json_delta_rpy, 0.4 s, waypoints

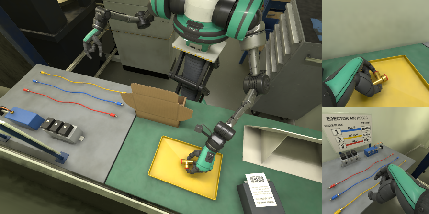R 419 -421 199, 37 44 -82, 77 -64 0, 25, tips 15 19 125, 15 74 126, 6 43 74, -10 41 66, -21 39 59. L 613 285 43, 19 -46 -87, -92 -40 1, 22, tips 14 -21 124, 14 -71 125, 7 -44 69, -10 -40 61, -21 -40 55. Base. Camera 817 303 783, -44 -33 -84, -55 83 -3

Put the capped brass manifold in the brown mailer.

{"right": {"position": {"x": -0.4, "y": -0.3, "z": 0.0}, "grip": 0.25, "thumb": {"thumb_x": 0.1, "thumb_y": 0.1, "thumb_z": 0.0}, "index": {"index_x": -0.1, "index_y": -0.3, "index_z": 0.0}, "middle": {"middle_x": -0.1, "middle_y": 0.5, "middle_z": -0.5}, "ring": {"ring_x": 0.0, "ring_y": 0.0, "ring_z": -0.6}, "little": {"little_x": -0.6, "little_y": 0.8, "little_z": -0.7}}, "left": {"position": {"x": -3.7, "y": 8.2, "z": 46.2}, "rotation": {"roll": 0.0, "pitch": 0.0, "yaw": -0.1}, "grip": 0.07, "thumb": {"thumb_x": 4.1, "thumb_y": -34.3, "thumb_z": -11.7}, "index": {"index_x": 5.5, "index_y": 32.0, "index_z": -11.7}, "middle": {"middle_x": 0.0, "middle_y": 0.0, "middle_z": -4.4}, "ring": {"ring_x": 0.1, "ring_y": -1.1, "ring_z": -3.7}, "little": {"little_x": -0.3, "little_y": -0.5, "little_z": -2.9}}, "base": {"forward": 0.0, "left": -0.1, "turn_left": 0.0}}
